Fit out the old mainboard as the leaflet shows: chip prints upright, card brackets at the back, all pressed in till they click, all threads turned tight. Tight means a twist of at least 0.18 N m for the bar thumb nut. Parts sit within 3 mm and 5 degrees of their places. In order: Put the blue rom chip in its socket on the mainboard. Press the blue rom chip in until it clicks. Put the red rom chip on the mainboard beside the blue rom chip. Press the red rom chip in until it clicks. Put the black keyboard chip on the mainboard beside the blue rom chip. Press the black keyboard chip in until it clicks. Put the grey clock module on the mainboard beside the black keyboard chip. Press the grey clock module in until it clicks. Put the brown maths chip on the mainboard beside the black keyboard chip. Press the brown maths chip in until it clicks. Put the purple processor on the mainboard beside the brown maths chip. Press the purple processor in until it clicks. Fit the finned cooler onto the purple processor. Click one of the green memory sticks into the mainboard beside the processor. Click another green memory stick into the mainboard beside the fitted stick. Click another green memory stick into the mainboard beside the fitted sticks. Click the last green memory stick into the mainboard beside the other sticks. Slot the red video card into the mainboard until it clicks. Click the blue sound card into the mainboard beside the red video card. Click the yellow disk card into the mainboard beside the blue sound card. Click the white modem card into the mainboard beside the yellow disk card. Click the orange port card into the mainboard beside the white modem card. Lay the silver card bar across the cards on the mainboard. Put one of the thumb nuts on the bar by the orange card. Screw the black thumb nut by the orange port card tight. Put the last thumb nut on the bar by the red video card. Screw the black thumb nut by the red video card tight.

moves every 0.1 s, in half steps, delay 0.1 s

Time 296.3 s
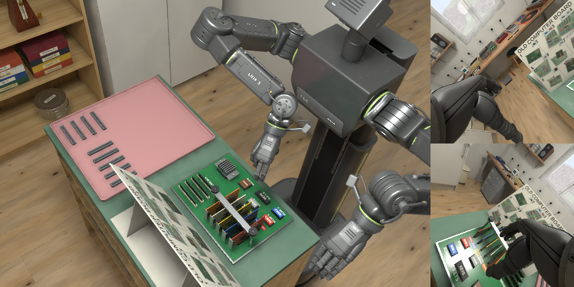C551 R547751431500600501452500412060t512503605i520576606m505576606r492533556l482533550e505681500 L572716351500600500579500561081t513510603i518411604m503410605r489410602l476412586e662692378

hold
hold
hold
hold
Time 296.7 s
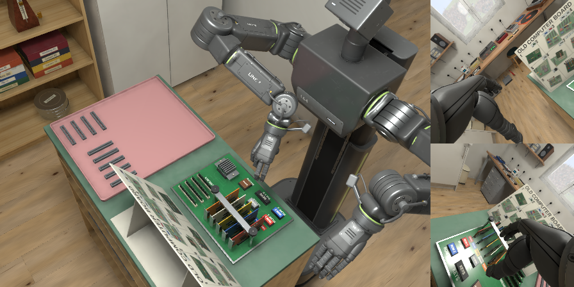C551 R547750431500600501452501412060t512503605i520576606m505576606r492533556l482533550e505681500 L572716351500600500579500561081t513510603i518411604m503410605r489410602l476412586e662692378

hold
hold
hold
hold
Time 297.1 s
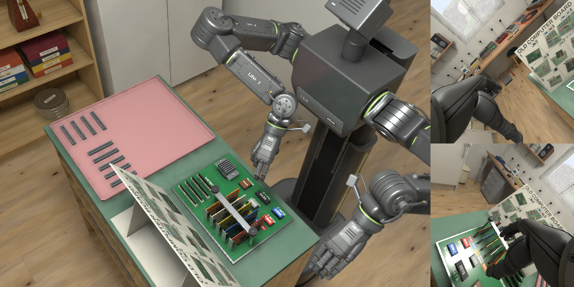C551 R547750431500600501452501412060t512503605i520576606m505576606r492533556l482533550e505681500 L572716351500600500579500561081t513510603i518411604m503410605r489410602l476412586e662692378

done
